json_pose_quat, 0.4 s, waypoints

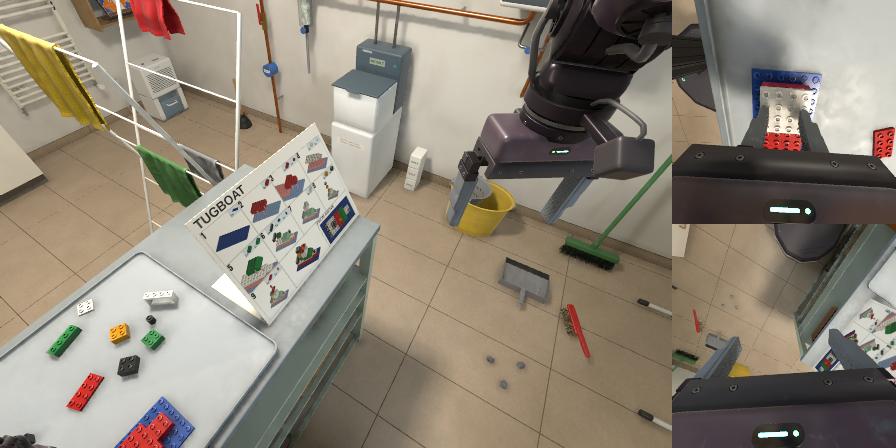R 387 -217 424, 0 0 -100, 0 100 0, 110. L 157 379 59, 0 0 -100, 59 80 0, 37. Base. Camera 131 -2 701, 66 -3 -75, -4 -100 0
{"right": {"position": [0.387, -0.217, 0.424], "rotation": [0.001, 0.000, -1.000, 0.000], "gripper": 0.110}, "left": {"position": [0.157, 0.379, 0.059], "rotation": [0.002, -0.313, -0.950, -0.002], "gripper": 0.037}, "base": [0.000, 0.000, 0.000]}

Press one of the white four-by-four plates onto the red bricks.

{"right": {"position": [0.386, -0.219, 0.424]}, "left": {"position": [0.157, 0.379, 0.042], "rotation": [0.003, -0.313, -0.950, 0.006]}}
